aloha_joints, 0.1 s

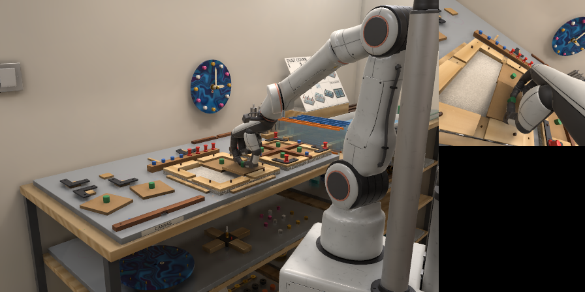R joints 32 -16 138 4 22 -18, 461 -206 882, 4 -1 -100, 89 -46 4, 2, tips 25 50 154, 26 82 156, 9 64 89, -15 61 79, -31 60 72. Torso joints 380. Base. Camera -107 976 1312, 47 -84 -26, -87 -49 -1
[0.551, -0.283, 2.410, 0.065, 0.386, -0.308, 0.02, 0.025, 0.050, 0.154, 0.026, 0.082, 0.156, 0.009, 0.064, 0.089, -0.015, 0.061, 0.079, -0.031, 0.060, 0.072, 0.380, 0.000, 0.000, 0.000]

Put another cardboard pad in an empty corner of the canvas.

[0.553, -0.276, 2.421, 0.080, 0.366, -0.316, 0.00, 0.027, 0.062, 0.149, 0.029, 0.068, 0.149, 0.009, 0.064, 0.089, -0.015, 0.061, 0.079, -0.030, 0.059, 0.073, 0.380, 0.000, 0.000, 0.000]
